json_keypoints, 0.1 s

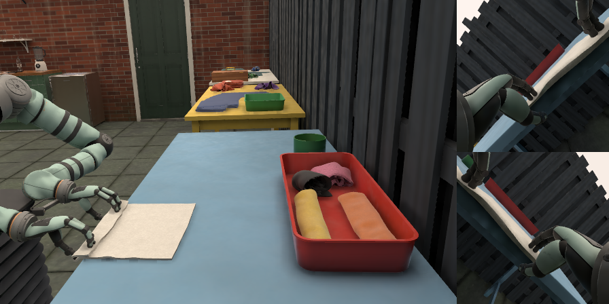R 394 -78 2, 62 -1 -79, 79 0 62, 36, tips 13 15 104, 18 63 105, 4 64 105. L 394 91 2, 62 0 -79, -79 0 -62, 37, tips 12 -15 104, 18 -64 106, 4 -64 105. Base. Camera 764 -780 425, -5 96 -29, 100 4 -4
{"right": {"points": [319.4, -77.1, 96.0, 371.7, -77.8, -15.6, 415.5, -78.0, 18.9], "thumb": [12.6, 15.1, 104.2], "index": [17.6, 63.3, 105.3], "middle": [3.6, 63.6, 105.1]}, "left": {"points": [319.8, 91.0, 96.5, 371.6, 91.0, -15.4, 416.1, 90.8, 19.5], "thumb": [12.4, -14.8, 104.2], "index": [17.6, -64.0, 105.7], "middle": [3.6, -63.8, 105.4]}, "base": [0.0, 0.0, 0.000]}

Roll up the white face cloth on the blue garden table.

{"right": {"points": [320.1, -77.1, 96.2, 374.4, -77.8, -13.8, 413.7, -78.0, 17.0], "thumb": [12.6, 18.6, 104.2], "index": [17.7, 59.3, 105.3], "middle": [3.9, 60.1, 104.8]}, "left": {"points": [321.0, 91.0, 96.7, 375.1, 91.1, -13.3, 414.4, 90.8, 17.4], "thumb": [12.4, -18.3, 104.2], "index": [17.6, -59.8, 105.0], "middle": [3.6, -58.7, 105.4]}, "base": [0.0, -0.2, 0.000]}
